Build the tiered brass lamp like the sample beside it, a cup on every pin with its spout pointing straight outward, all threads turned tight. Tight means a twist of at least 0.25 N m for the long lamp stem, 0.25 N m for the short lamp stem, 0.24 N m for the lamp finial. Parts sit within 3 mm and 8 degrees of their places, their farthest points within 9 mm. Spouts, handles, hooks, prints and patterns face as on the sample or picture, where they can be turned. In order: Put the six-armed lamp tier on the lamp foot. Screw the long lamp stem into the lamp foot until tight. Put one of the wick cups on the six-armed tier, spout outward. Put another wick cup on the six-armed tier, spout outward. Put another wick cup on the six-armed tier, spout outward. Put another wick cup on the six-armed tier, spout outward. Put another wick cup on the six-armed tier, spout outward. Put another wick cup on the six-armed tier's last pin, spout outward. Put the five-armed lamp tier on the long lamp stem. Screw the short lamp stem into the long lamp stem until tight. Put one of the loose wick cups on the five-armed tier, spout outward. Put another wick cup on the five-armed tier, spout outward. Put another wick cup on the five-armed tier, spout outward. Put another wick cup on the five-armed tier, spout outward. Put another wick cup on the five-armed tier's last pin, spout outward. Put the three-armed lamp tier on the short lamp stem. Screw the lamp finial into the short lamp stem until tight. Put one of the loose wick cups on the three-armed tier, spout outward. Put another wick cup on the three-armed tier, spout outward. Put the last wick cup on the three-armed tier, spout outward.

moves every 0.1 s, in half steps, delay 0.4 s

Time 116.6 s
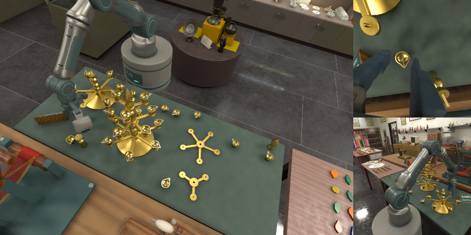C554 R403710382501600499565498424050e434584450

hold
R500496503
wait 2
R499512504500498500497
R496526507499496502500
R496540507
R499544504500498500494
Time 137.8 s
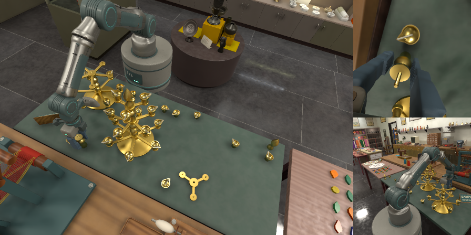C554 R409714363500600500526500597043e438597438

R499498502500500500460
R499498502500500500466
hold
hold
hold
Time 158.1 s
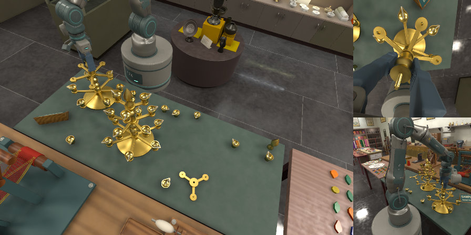C554 R407666440500600500433500574035e455549503

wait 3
R506500505500530500500
R510500507500564500500
R515500507500594500500
R518500505500610500500
R521500501500620500500
R521500497500622498500
R519500492500624498500
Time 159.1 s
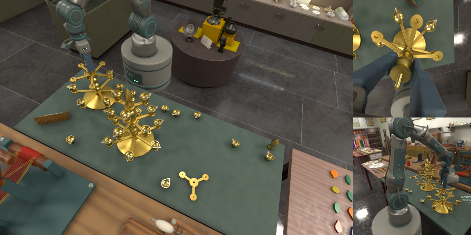C554 R408666440500600500451500587035e456549504

R518500490499624498500
R514500485499622498500
R510500485499622499500
R505500482498622496500
R501500481499622497500
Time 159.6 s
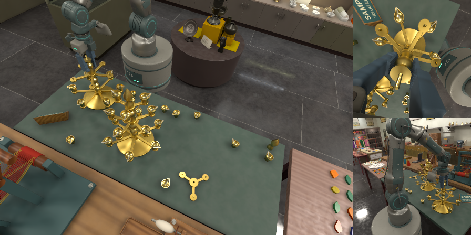C554 R413666440499600500552500585035e458549505

R497500481498622498500
R493500483498624498500
R489500485497624499500
R486500487497622499500
R483500491496622498500
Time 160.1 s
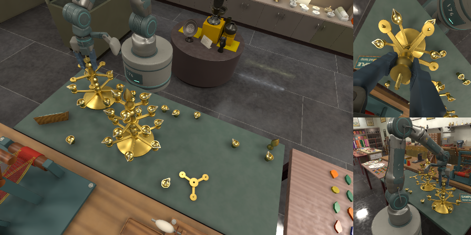C554 R415666436499600501600501492035e457549503

R482500495497622498500
R480500501496624499500
R481500505498624500500
R483500509498622500500
R483500513498622501500
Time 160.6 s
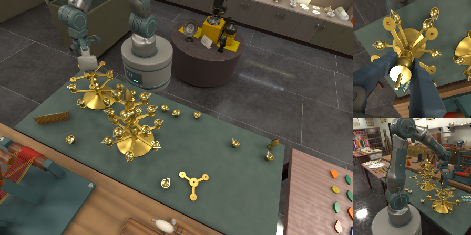C554 R412666432499600501537501407035e455550499

R486500517498624501500
R490500519499624501500
R495500521500622500500
R498500521500618500500
R503500519502602500500
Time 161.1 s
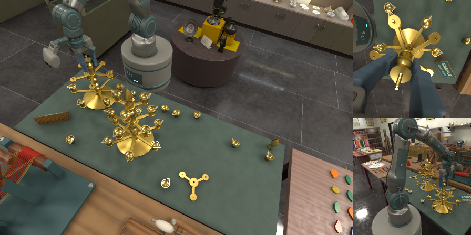C554 R407667433501600501433501426035e453550499

R505500516502580500500
R504500509502546500500
hold
R501500502502502499500
hold
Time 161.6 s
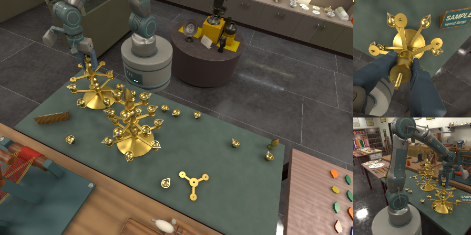C554 R406667437500600499402500522035e454550502

hold
R501500502500498500510
R501500502500498500509
hold
hold
R501498502500494500500
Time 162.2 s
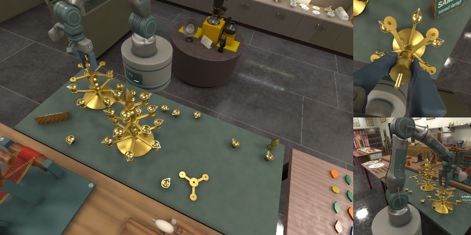C554 R406667438500600500409500542035e454550502

R498496496500470500500
R494496492500442500500
R495498487500410500500
R500498484498390502500
R505498482498380502500
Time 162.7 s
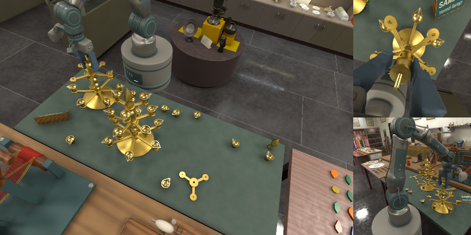C554 R406667438500600500408500538044e454550502

R511498482500378502500
R515498485500378500500
R516498487498378499500
R520498493497380500500
R521498497498380501500
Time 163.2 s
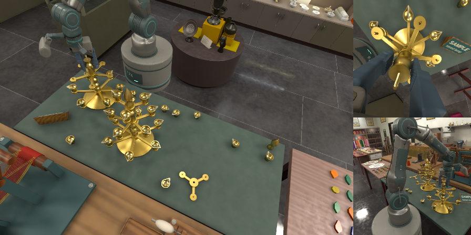C554 R406667434500600500412500452044e453550499

R523496501500378500500
R522498504500378500500
R521498509500380500500
R518498513498380499500
R515498517500378500500
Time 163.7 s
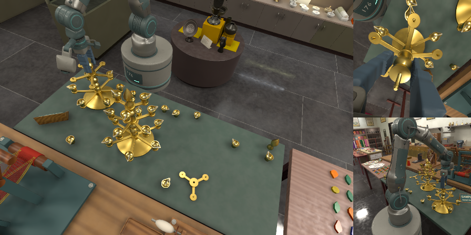C554 R410667431499600500503500400044e454550499

R511498520500378500500
R506496522500378500500
R502498525500380500500
R497498525500380500500
R494498521500378502500
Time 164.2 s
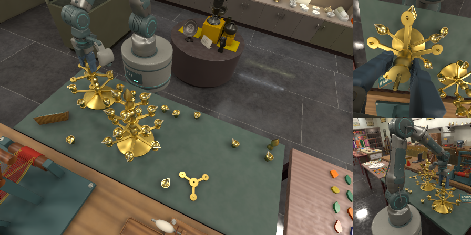C554 R415667434499600500590500457044e456549501

R489498520501378503500
R485498517501378503500
R483498512501378501500
R481498508501378502500
R480498503501378502500
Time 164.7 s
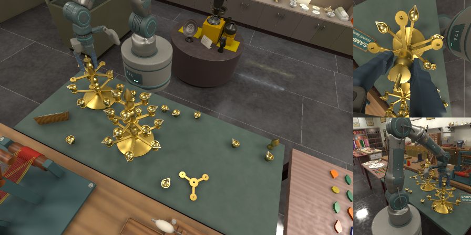C554 R414667439500600499580500561044e458549505

R480498501500382502500
R486498497500398502500
R492498493499422502460
R496498494499456502460
R501498498500484500460
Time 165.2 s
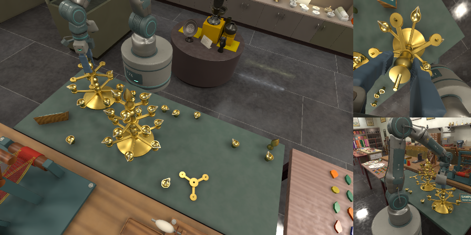C554 R409667441500600500482500598044e456549505

R502498501500498500490
R502498501500500500490
R502498501500500500490
hold
hold
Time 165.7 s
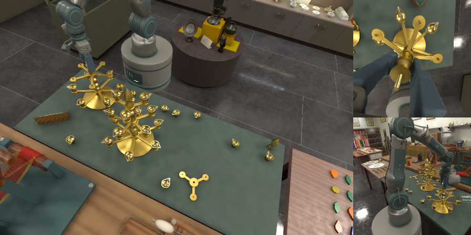C554 R407667440500600500439500579035e455549503

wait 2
R505498504500524500500
R508498506500550500500
R513498506500572500500
R513498505500586500500
R516498502500594500500
R516498499500594500500
R516498496500594498500
R515498494500592498500
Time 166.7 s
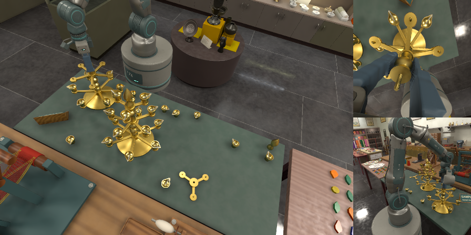C554 R409667441500600500466500594035e456549504

R513498494499580498500
R508498494499562498500
R505498496499536498500
hold
hold
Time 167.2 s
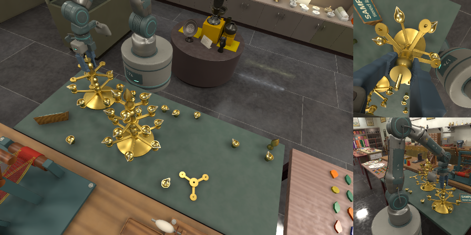C554 R412667440499600500548500588035e457549505

hold
R503498497499522499500
R506498494499548499500
R506498490499572499500
R506498487500586497500
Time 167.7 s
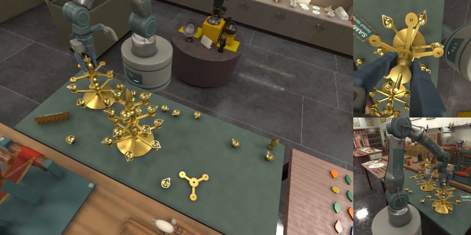C554 R413667440499600500571500570035e458549505

R503498486499592497500
R500498485499594497500
R498498486498596498500
R496498486498592498500
R496498489498580498500
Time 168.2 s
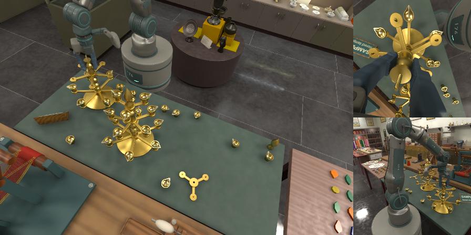C554 R415667438499600500595501530035e457549504

R494498491499562498500
R495498496499536498500
hold
hold
hold
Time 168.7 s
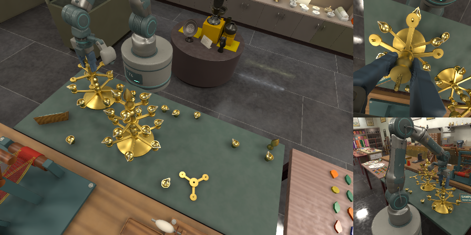C554 R414667434499600501587501451035e456549502

R497498500499522498500
R495498496499542498500
R493498495499560498500
R491498494499570499500
R490498497498568499500
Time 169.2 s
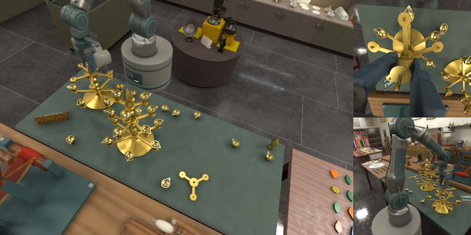C554 R414667434499600501579501439034e456550501

R491498499498556499500
R493498501498536499500
hold
hold
hold
